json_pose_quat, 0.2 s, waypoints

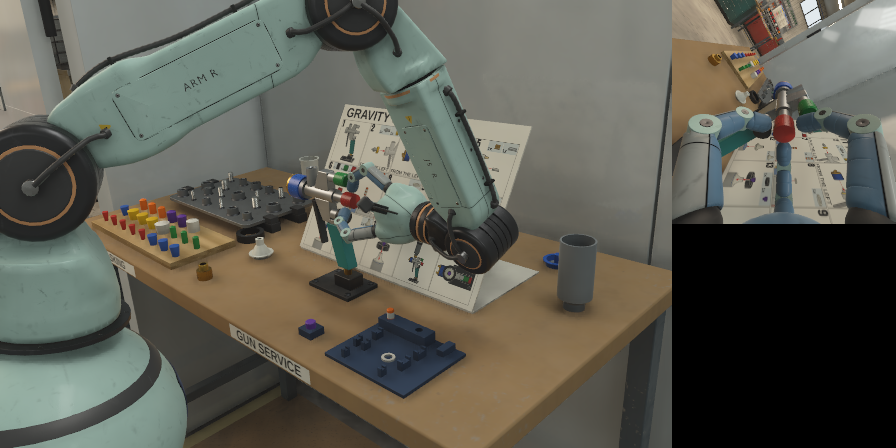R 425 11 945, 1 100 1, 84 -1 55, 32, tips 0 -24 132, 20 12 132, -21 12 133. Base. Camera -231 -690 1268, 62 70 -35, 73 -68 -7
{"arm": {"position": [0.425, 0.011, 0.945], "rotation": [0.336, -0.338, -0.618, -0.626], "gripper": 0.032, "thumb": [0.000, -0.024, 0.132], "index": [0.020, 0.012, 0.132], "middle": [-0.021, 0.012, 0.133]}, "base": [0.000, 0.000, 0.000]}

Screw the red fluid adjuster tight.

{"arm": {"rotation": [0.168, -0.173, -0.687, -0.686], "gripper": 0.026, "thumb": [0.000, -0.019, 0.132], "index": [0.016, 0.010, 0.132], "middle": [-0.017, 0.010, 0.133]}}
